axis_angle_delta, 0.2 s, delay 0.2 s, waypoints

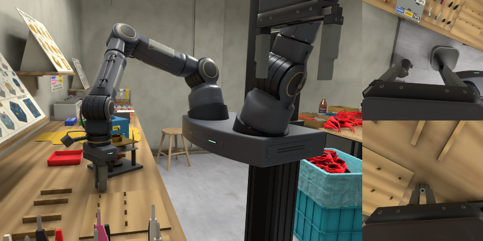R 509 -13 16, 0 0 -100, 31 -95 0, 14. L 299 439 343, 0 0 -100, 0 -100 0, 110. Base. Camera 654 744 337, -46 -87 -17, -88 47 2

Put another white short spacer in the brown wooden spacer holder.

right position: 0.0 0.0 -0.1; rotation: 0.33 -0.85 -0.41 0.4; gripper: 2.7
left position: 0.0 -0.1 0.0; rotation: 0.73 -0.68 -0.06 0.1
base: 0.0 0.0 0.1
